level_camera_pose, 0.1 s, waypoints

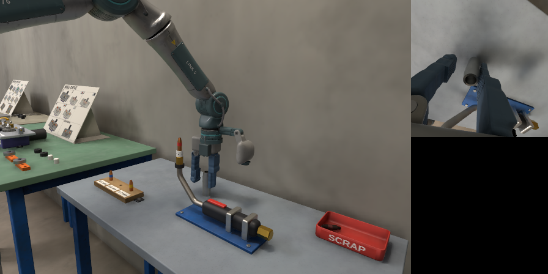R 23 325 767, 1 100 -1, 85 -1 -53, 46. Camera 369, 1 22 97, 100 -2 0
R506581442501600499585499447046

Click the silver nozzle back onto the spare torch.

R506581442501600499584498447009
